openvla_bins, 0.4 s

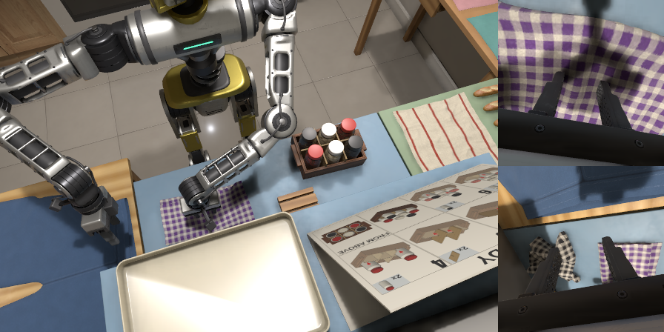R -358 172 863, 13 67 73, -25 -69 68, 54. L -139 148 1047, 4 40 92, -97 25 -6, 43. Base. Camera 1849, -4 -39 -92

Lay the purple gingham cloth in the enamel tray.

128 128 128 128 128 128 125 128 129 129 129 128 128 91 128 128 128
